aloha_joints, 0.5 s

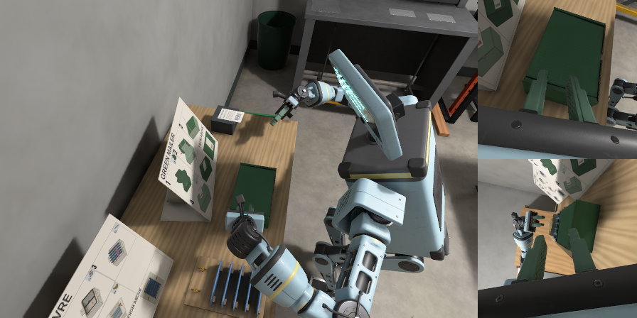R joints 93 52 -56 110 -47 35 9, 528 -78 1004, 17 98 -9, 41 -15 -90, 30. L joints -48 87 95 107 -43 69 -56, 455 380 1011, 32 -75 -57, -92 -38 -2, 25. Torso joints 318. Base. Camera 269 843 1833, 27 -59 -76, -90 -44 2
[-0.837, 1.523, 1.660, 1.875, -0.745, 1.204, -0.982, 0.23, 1.624, 0.902, -0.985, 1.923, -0.813, 0.605, 0.161, 0.27, 0.318, 0.000, 0.000, 0.000]

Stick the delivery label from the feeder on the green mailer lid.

[-0.830, 1.524, 1.667, 1.873, -0.745, 1.211, -0.974, 0.23, 1.714, 0.963, -1.105, 1.850, -0.785, 0.408, 0.403, 0.27, 0.314, 0.000, 0.000, 0.000]
